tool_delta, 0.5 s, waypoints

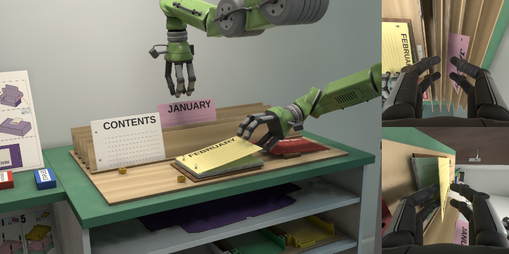R 145 366 1228, -85 31 -42, -28 -95 -14, 17, tips 18 -17 146, 18 17 146, -18 17 146, -18 -17 146. L -38 247 1364, 2 100 4, -44 -3 90, 18, tips 18 17 146, 18 -17 147, -18 -17 147, -18 17 146. Base. Camera 1257, -1 25 97, 100 3 0

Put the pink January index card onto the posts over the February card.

R486514464502500500501t500500500i500501500m500500500r500500500 L486555520510504501499t500500500i500500500m500500500r500500501 B500499500
